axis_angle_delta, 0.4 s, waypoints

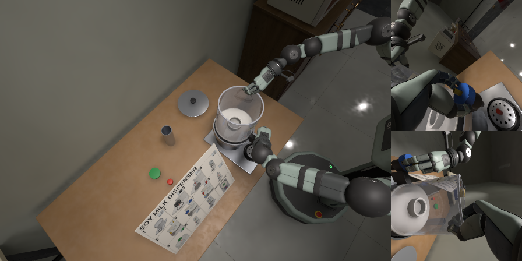R 666 66 324, 52 22 -82, 5 96 28, 0, tips 12 31 104, 18 39 104, 4 42 103, -11 47 102. L 532 181 209, 1 -20 -98, -12 97 -20, 41, tips 12 -10 104, 20 -65 105, 5 -63 106, -8 -36 47. Base. Camera 621 590 1030, 21 -35 -91, -89 -46 -3

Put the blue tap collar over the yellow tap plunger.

right position: 0.1 0.0 0.0; rotation: 0.70 -0.04 -0.71 0.5; thumb: 0.9 3.8 -2.3; index: -0.2 -1.7 -1.0; middle: 0.0 -1.1 -0.7; ring: 0.2 -1.1 -0.6
left position: 0.0 0.1 0.0; rotation: -0.11 -0.05 0.99 9.4; gripper: 4.6; thumb: 0.0 0.3 0.0; index: -0.1 -0.3 0.0; middle: 0.0 -0.3 0.0; ring: 0.0 0.0 0.0
base: 0.0 0.0 0.0
